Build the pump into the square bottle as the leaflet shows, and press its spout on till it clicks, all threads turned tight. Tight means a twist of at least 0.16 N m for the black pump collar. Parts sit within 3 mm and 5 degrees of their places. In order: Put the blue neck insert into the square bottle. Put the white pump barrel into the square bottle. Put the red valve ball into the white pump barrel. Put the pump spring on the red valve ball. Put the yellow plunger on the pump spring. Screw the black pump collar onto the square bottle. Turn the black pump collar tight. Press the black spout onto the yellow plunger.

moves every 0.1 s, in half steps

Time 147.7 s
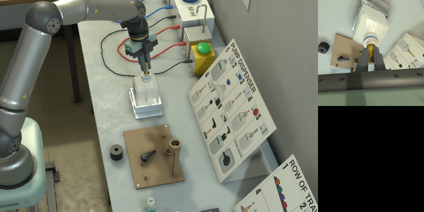C549 R493838585518596481573500568010e420745540

R500500500500500500517
hold
hold
hold
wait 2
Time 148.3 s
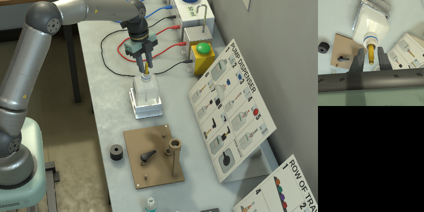C549 R493838585518596481573500568027e420745540

R500478500
R501452498500498500504
R496434488501490503500
R490436475503480503509
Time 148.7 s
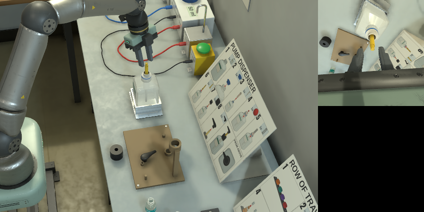C549 R492827583518597483569500572036e418742536

R480472452504472506500
R471518429506468507505
R471546425505468508500
R471554429504468508505
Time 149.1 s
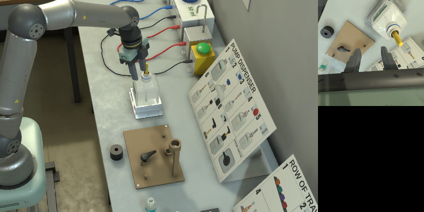C549 R486831568516598491550500587046e413735523

R472560432504466508500
R470560431504466508505
R471560434503468510500
R472562432501468509505
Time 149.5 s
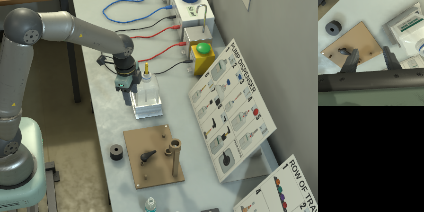C549 R480845553512599497525500597056e413732516

R473562430501466509500
R470560431501466509505
R470560431501468509500
R471560434501468509504
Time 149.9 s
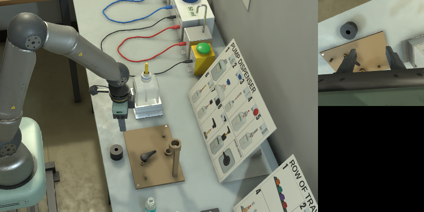C549 R473859537506600500500500600065e416732511

R473558434499468508500
R476552440499470508500
R480542452500478506500
R485530467499484504500
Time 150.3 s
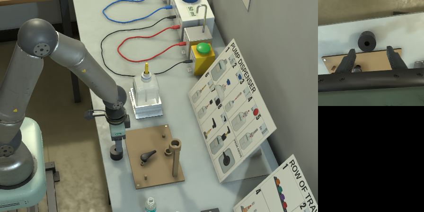C549 R469869525500600501480500598065e423734508

R492516482
R500504496500498500503
hold
R500498500
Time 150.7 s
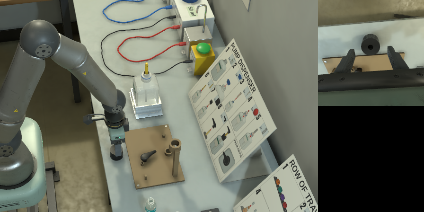C549 R468871524500600500477500597068e424734507

hold
hold
R500500500
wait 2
R500516500
R499534497
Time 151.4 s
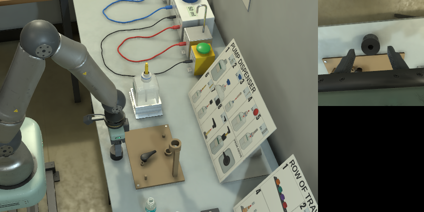C549 R468872524500600500478500597068e425735508

R499540497
R500536500
R500530500
R500524500
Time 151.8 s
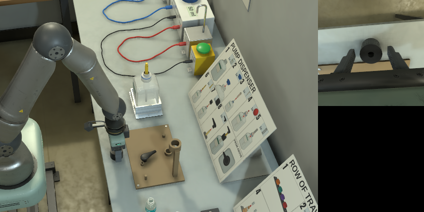C549 R468880524500600500478500597068e432739510

R498514499
hold
R500500500
R500500500500500500460
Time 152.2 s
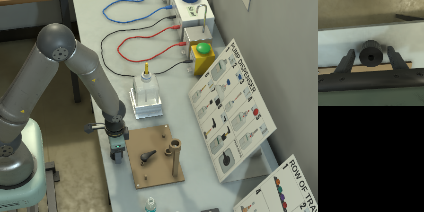C549 R468882523500600500478500597068e434740511

R500500500500500500460
R500500500500500500460
R500500500500500500460
R500500500500500500490
R500500500500500500490
R500500500500500500490
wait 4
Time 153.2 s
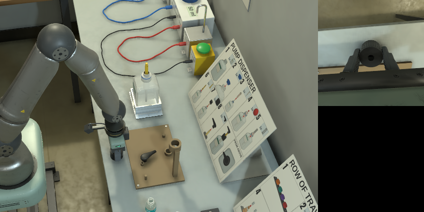C549 R468882523500600500478500597044e434740511

R500476500500494500500
R500450500500488500500
R500426500500480500500
R502412501499472502500
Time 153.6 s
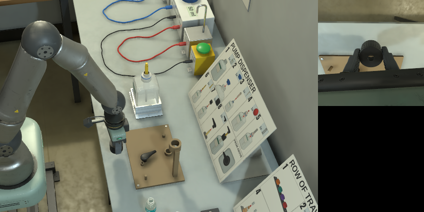C549 R468869524500600500466500594044e425735507

R501404503499468502500
R502404507500468500500
R506404517500466500500
R513408528500466500500
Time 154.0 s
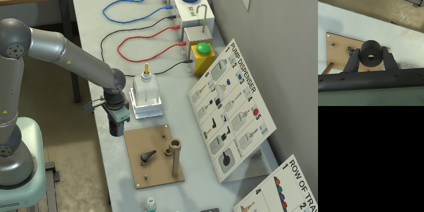C549 R469847526500600500443500582044e408728500

R520418544499466502500
R523426558499466502500
R531440571500466500500
R534456581500466500500
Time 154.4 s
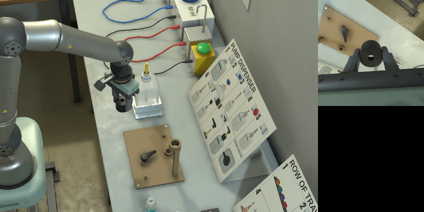C549 R475832540500600500423500564044e406728501

R535470588500468500500
R537476589500468500500
R538480591500466500500
R538484591503466499500
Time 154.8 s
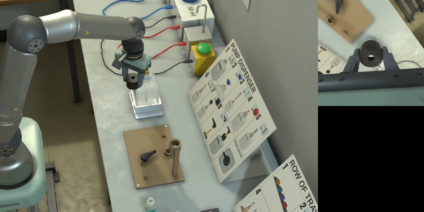C549 R483827560499600499409500542044e416732508

R538484591503466499500
R537482589500466500500
R536486586500468500500
R532490580501472498500
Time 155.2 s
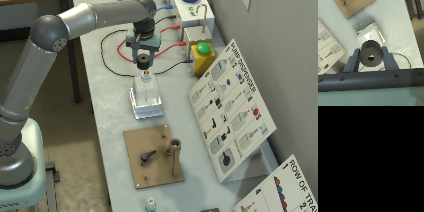C549 R491823580499600499402500518044e428739517

R525496563501478498500
R518502543500484500500
R509504521502490501500
R502502505
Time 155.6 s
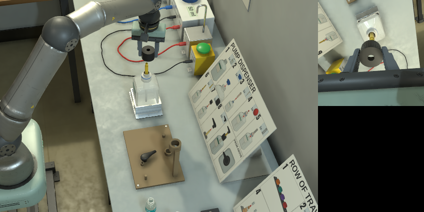C549 R494823588499600500400499507044e434744523

hold
hold
R496516488
R491532478
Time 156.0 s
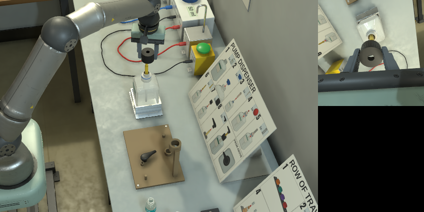C549 R493826586500600500400500507044e434744522

R494542483503500499500
R496546494
R499540497
R500530500
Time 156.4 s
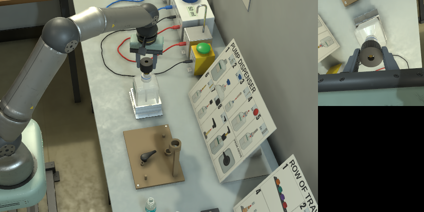C549 R493835584500600501400500507044e435744522

R500524500
R500524500
R500524500
R502526501
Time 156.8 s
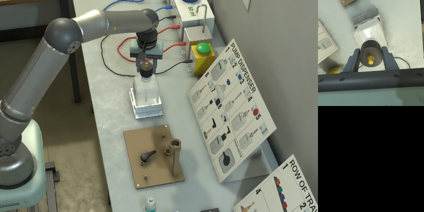C549 R493840584500600501400500507044e436745523

R500522500
R499518502
R500516500
R500516500
